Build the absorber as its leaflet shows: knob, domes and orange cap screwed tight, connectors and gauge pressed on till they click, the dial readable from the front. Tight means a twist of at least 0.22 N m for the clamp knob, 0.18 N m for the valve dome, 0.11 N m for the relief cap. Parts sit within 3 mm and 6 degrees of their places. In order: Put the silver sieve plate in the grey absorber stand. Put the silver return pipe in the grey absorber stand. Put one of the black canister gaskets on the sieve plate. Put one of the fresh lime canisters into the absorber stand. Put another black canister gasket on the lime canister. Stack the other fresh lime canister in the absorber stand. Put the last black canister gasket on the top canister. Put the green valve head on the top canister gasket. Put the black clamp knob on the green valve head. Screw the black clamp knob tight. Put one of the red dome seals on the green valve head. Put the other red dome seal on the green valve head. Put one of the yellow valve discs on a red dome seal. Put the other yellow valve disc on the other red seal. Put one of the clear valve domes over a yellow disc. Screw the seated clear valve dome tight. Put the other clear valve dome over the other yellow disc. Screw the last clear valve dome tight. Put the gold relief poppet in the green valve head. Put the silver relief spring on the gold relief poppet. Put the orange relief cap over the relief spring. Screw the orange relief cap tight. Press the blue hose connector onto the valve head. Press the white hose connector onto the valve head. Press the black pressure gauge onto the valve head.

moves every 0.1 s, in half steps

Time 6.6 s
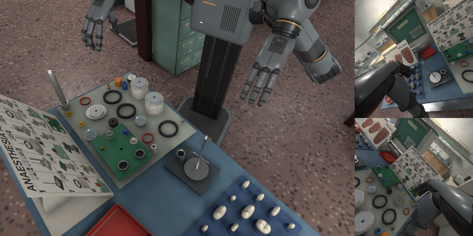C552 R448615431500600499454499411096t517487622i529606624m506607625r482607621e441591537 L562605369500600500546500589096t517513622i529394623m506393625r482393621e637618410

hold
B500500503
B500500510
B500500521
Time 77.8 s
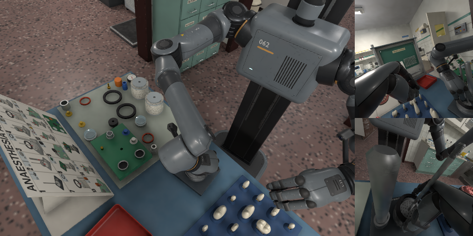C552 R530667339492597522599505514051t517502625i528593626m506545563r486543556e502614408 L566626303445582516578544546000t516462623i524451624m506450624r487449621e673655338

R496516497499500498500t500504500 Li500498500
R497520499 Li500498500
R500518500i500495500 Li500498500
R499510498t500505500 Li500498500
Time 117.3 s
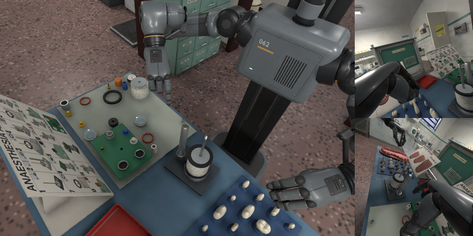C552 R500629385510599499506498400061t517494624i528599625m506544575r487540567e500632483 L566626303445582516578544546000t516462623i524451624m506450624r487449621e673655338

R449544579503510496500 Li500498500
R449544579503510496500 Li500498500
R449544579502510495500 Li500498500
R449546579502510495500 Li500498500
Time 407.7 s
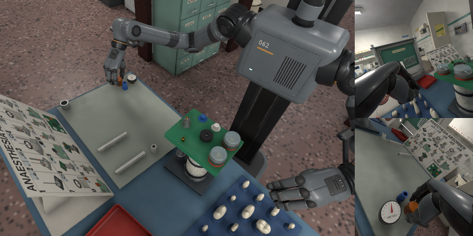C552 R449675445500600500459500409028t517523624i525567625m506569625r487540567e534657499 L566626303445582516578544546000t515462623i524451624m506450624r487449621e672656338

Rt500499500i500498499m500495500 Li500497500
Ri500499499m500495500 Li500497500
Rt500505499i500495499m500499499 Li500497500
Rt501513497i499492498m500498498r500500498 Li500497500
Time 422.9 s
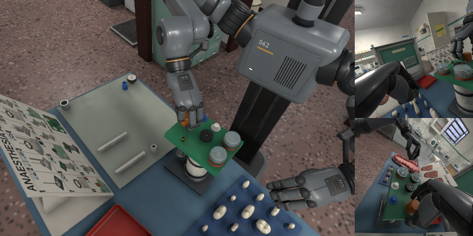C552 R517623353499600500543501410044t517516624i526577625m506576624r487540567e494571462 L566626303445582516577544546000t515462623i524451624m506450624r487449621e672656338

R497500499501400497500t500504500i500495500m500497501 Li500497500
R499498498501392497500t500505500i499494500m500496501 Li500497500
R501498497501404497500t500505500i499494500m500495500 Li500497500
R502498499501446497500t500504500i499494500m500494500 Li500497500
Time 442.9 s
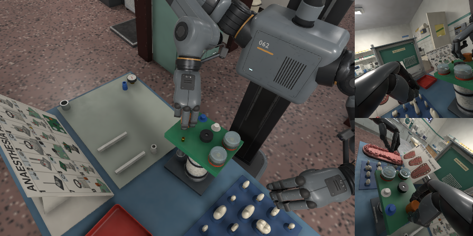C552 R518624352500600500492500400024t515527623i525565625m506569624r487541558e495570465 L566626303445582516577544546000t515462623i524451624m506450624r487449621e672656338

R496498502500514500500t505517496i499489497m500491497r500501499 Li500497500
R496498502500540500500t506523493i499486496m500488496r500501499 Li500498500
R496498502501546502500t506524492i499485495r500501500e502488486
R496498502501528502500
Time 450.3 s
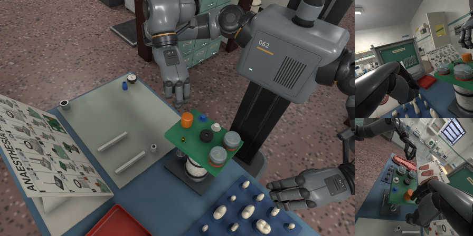C552 R509614365500600500534500406036t517521624i526573625m506573625r487540567e489622456 L566626303445582516578544546000t515462623i524451624m506450624r487449621e672656338

R499476503 Li500497500
R493468512 Li500497500
R482476526 Li500498500
R466510549499496498500
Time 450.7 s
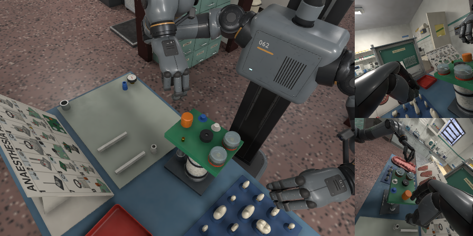C552 R508609367500600500534500406036t517521624i526573625m506573625r487540567e489620456 L566626303445582516578544546000t515462623i524451624m506450624r487449621e672656338

R454542566499494498500
R448552573498494501500 Li500497500
R450554572500494500500 Li500497500
R450554572500494500500 Li500497500
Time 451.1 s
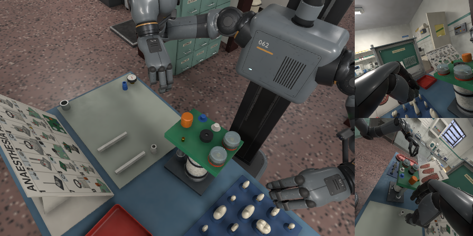C552 R496619383501600499538499407036t517521624i526573625m506573625r487540567e494628472 L566625303445582516578544546000t515462623i524451624m506450624r487449621e672656338

R450554572e536546549 Li500497500
R448554573502496499500e536536554 Li500497500
R448554573502494499500e534512563 Li500497500
R448554573501494502500e536510558 Li500497500
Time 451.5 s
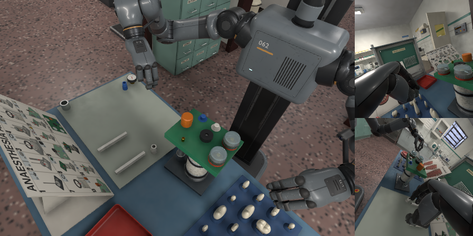C552 R485631398501600498541498409036t517521624i526573625m506573625r487540567e502636485 L566626303445582516578544546000t515462623i524451624m506450624r487449621e672656338

R450554572501494502500e536512547 Li500497500
R450554572502494499500e533498551 Li500497500
R450552572502494499500e529498542 Li500497500
R450552572500494500500e525500535 Li500497500
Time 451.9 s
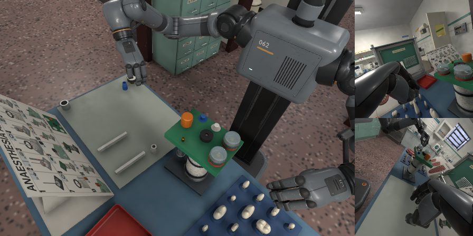C552 R474642415501600498545498411036t517521624i526573625m506573625r487540567e509637495 L566625303445582516578544546000t515462623i524451624m506450624r487449621e672655338

R450554572500494500500e522488536 Li500497500
R448554573500494500500e518488529 Li500497500
R451550570e514492520 Li500497500
R456548565501496502500e508480521 Li500497500
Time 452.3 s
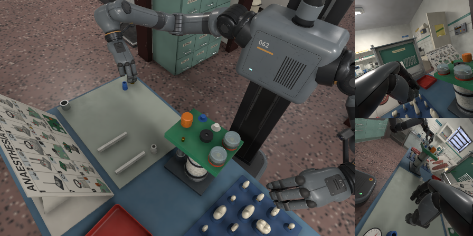C552 R463654430502600497549496413036t517521624i526573625m506573625r487540567e514636501 L566625303445582516578544546000t515462623i524451624m506450624r487449621e672656338

R462540555501494502500e503478516 Li500498500
R474528539
R483516521
R493506508 Li500497500
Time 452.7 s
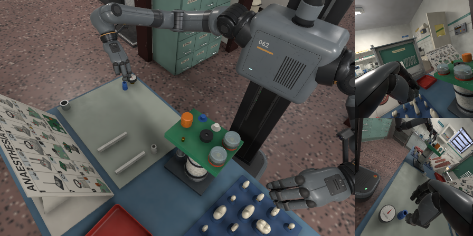C552 R457661439502600497551496414036t517521624i526573625m506573625r487540567e514633503 L566625303445582516578544546000t515462623i524451624m506450624r487449621e672655338

Li500497500
Li500497500
Li500497500
Li500497500
Li500497500
Li500497500
Li500497500
Li500497500
Li500497500
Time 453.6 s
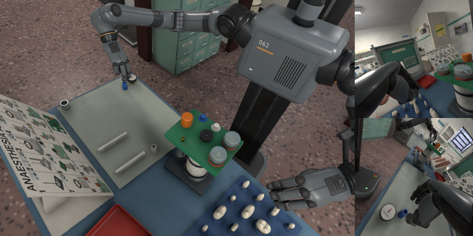C552 R457661439501600497551497414036t517521624i526573625m506573625r487540567e514633503 L566625303445582516578544546000t515462623i524451624m506450624r487449621e672655338

R500504500 Li500497500
R500510500 Li500497500
R498520501 Li500497500
R498534501 Li500497500
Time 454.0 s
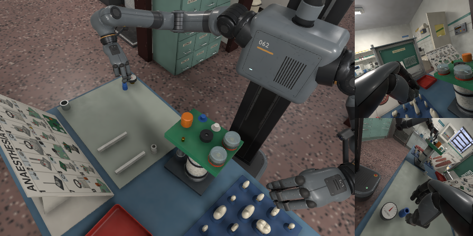C552 R456663439501600497551497414036t517521624i526573625m506573625r487540567e515634503 L566625303445582516578544546000t515462623i524451624m506450624r487449621e672655338

R500544500 Li500497500
R500544500 Li500498500
R500536500
R500526500
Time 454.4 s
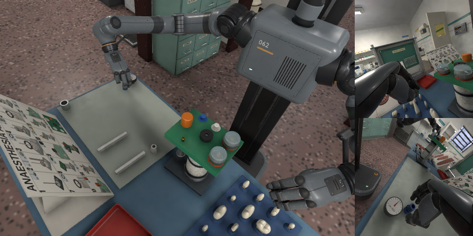C552 R456673439502600497551497414036t517521624i526573625m506573625r487540567e516637503 L566625303445582516578544546000t515462623i524451624m506450624r487449621e672655338

R500518500 Li500497500
Li500497500
R500500500 Li500497500
Rt500502500i500497500m500499500 Li500497500
Rt500506500i499494500m500495500 Li500497500
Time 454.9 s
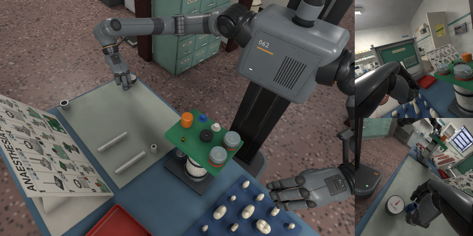C552 R456674439501600497551497414035t517521624i526572625m506573625r487540567e516637502 L566625303445582516578544546000t515462623i524451624m506450624r487449621e672655338

Ri499494500 Li500497500
Rt500505500i499493500m500495500 Li500497500
Rt500505500i499493500m500495500 Li500497500
Rt500504500i499493500m500495500 Li500497500
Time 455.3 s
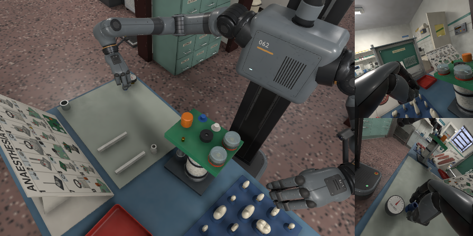C552 R456674439501600497551497414020t517528624i525564625m506566625r487540567e516637503 L566625303445582516578544546000t515462623i524451624m506450624r487449621e672655338

Rt500505500i499493500m500495500 Li500497500
Rt500505500i499493500m500495500 Li500497500
Rt500505500i499493499m500495500 Li500497500
Rt500500499i500498499m500495500 Li500497500
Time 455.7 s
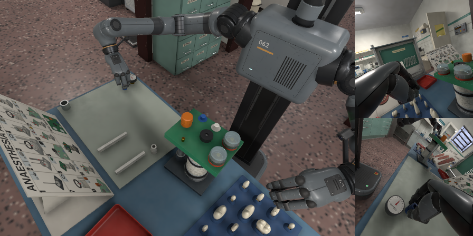C552 R456674439501600497551497414012t517531624i524558626m506561625r487540567e516637503 L566625303445582516578544546000t515462623i524451624m506450624r487449621e672655338

Rt500500499m500495500 Li500497500
Rt501507498i500495499m500499499r500500499 Li500497500
Rt501513497i499493498m500498498r500500497 Li500498500
Rt501514497i499492498
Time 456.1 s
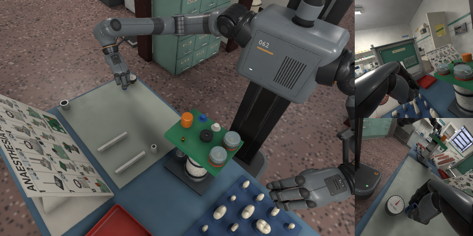C552 R456674439501600497551497414010t516532624i524557625m506560625r487540565e516637503 L566625303445582516578544546000t515462623i524451624m506450624r487449621e672655338

Rm500496498r500500497 Li500497500
R500494500t502511497r500500497 Li500497500
R500486500r500500497 Li500497500
R500472500r500500497 Li500497500
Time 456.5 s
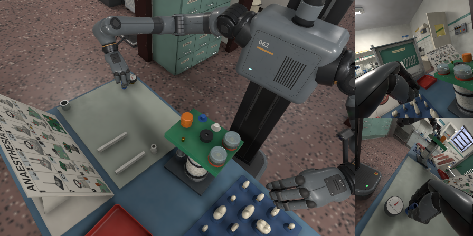C552 R456672439501600497551497414010t516532624i524557626m506560625r487540562e516637503 L566625303445582516578544546000t515462623i524451624m506450624r487449621e672655338

R502460499 Li500497500
R502460499r500500497 Li500497500
R500468500 Li500497500
R500484500 Li500497500
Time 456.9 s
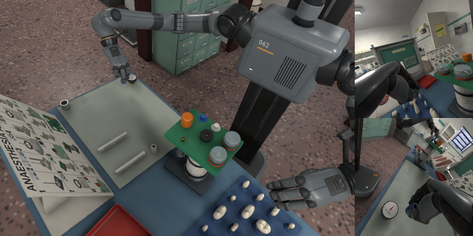C552 R456665439501600497551497414010t516532624i524557626m506560625r487540559e515635503 L566625303445582516578544546000t515462623i524451624m506450624r487449621e672655338

R500494500r500501498 Li500497500
Li500497500
Li500497500
Rt503511497r500501499 Li500498500
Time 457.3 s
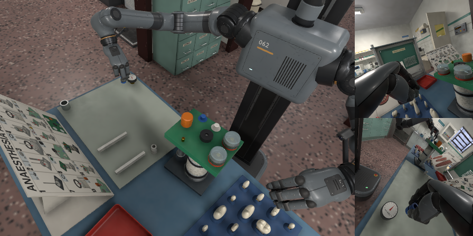C552 R456664439501600497551497414010t516532624i524557626m506560625r487541557e515635503 L566625303445582516578544546000t515462623i524451624m506450624r487449621e672655338

hold
Li500497500
R505496496 Li500497500
R513490485500502500500 Li500497500
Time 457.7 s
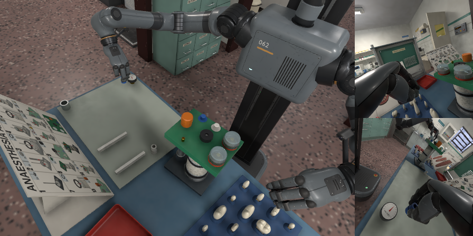C552 R457664439501600497551497414010t517532624i524557626m506560624r486542556e515635503 L566625303445582516578544546000t515462623i524451624m506450624r487449621e672655338

R528480469500504500500 Li500497500
R542470454500506500500e506496508 Li500497500
R554462441500508500500 Li500497500
R562456435500508500500 Li500497500
